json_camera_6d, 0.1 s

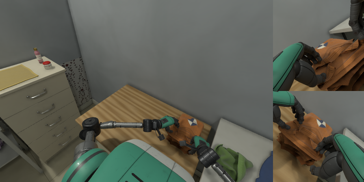R 312 319 730, -6 65 76, 46 -65 60, 42, tips 15 19 124, 21 75 126, 4 75 125, -13 76 122, -27 77 110. L 249 248 851, 53 59 61, -74 68 -1, 34, tips 15 -22 124, 21 -71 126, 4 -71 125, -13 -72 121, -28 -74 109. Base. Camera 812, 3 -78 -63
{"right": {"position": [0.312, 0.319, 0.730], "rotation": [-0.884, -0.385, 0.266, 0.464, -0.652, 0.599], "gripper": 0.042, "thumb": [0.015, 0.019, 0.124], "index": [0.021, 0.075, 0.126], "middle": [0.004, 0.075, 0.125], "ring": [-0.013, 0.076, 0.122], "little": [-0.027, 0.077, 0.110]}, "left": {"position": [0.249, 0.248, 0.851], "rotation": [0.421, 0.445, -0.791, -0.736, 0.677, -0.011], "gripper": 0.034, "thumb": [0.015, -0.022, 0.124], "index": [0.021, -0.071, 0.126], "middle": [0.004, -0.071, 0.125], "ring": [-0.013, -0.072, 0.121], "little": [-0.028, -0.074, 0.109]}, "base": [0.000, 0.000, 0.000]}

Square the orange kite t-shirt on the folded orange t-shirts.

{"right": {"position": [0.316, 0.306, 0.730], "rotation": [-0.885, -0.384, 0.263, 0.463, -0.673, 0.576], "gripper": 0.042, "thumb": [0.015, 0.018, 0.124], "index": [0.021, 0.074, 0.126], "middle": [0.004, 0.076, 0.125], "ring": [-0.013, 0.075, 0.122], "little": [-0.027, 0.077, 0.109]}, "left": {"position": [0.249, 0.249, 0.853], "rotation": [0.422, 0.442, -0.791, -0.737, 0.676, -0.015], "gripper": 0.039, "thumb": [0.015, -0.017, 0.125], "index": [0.021, -0.071, 0.126], "middle": [0.004, -0.071, 0.125], "ring": [-0.012, -0.072, 0.121], "little": [-0.028, -0.073, 0.109]}, "base": [0.000, 0.000, 0.000]}
